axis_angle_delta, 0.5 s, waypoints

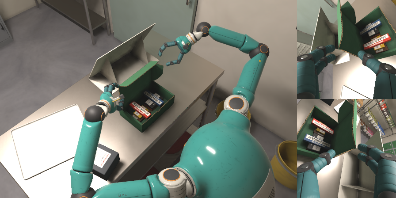R 510 -225 255, 37 78 -51, 71 12 70, 48, tips 0 -33 146, 12 32 147, -12 32 147. L 517 96 258, 35 -79 -50, -70 14 -71, 49, tips 0 34 146, 12 -32 147, -12 -32 147. Base. Camera -66 545 1158, 41 -46 -79, -75 -67 0

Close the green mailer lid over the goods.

right position: 3.9 -4.8 -3.5; rotation: -0.18 0.88 0.45 20.6; gripper: 4.9; thumb: 0.0 0.0 0.0; index: 0.0 0.0 0.0; middle: 0.0 0.0 0.0
left position: 4.0 4.5 -3.4; rotation: 0.19 0.86 -0.47 20.3; gripper: 4.9; thumb: 0.0 0.0 0.0; index: 0.0 0.0 0.0; middle: 0.0 -0.1 0.0
